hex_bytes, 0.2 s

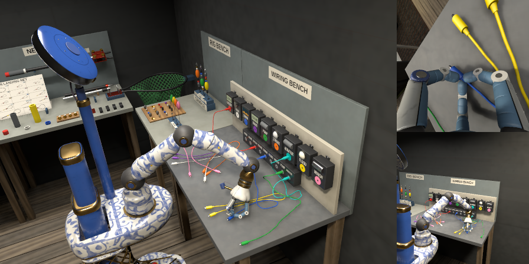R 46 1105 1167, -40 85 -34, 64 52 56, 8, tips 0 -16 130, 9 4 132, -9 5 132. Base. Camera 1930, -5 49 87, 99 10 0

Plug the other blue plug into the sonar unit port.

8167AA7497F18027DCFFF8007F380D80C80C811800800800800800800
